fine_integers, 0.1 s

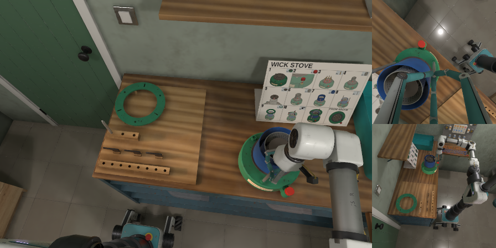R 359 -565 1082, 1 0 -100, -21 98 0, 2, tips 0 -7 198, 6 3 197, -7 3 197. Base. Camera 109 -331 1893, 44 10 -89, 14 -99 -4
35870,-56539,108224,-3320,31109,25,197,0,-733,19826,641,316,19687,-707,301,19741,0,0,0

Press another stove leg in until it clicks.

35694,-56712,107641,-3361,31237,42,0,0,142,19585,-492,-281,19402,573,-318,19324,4,-14,0
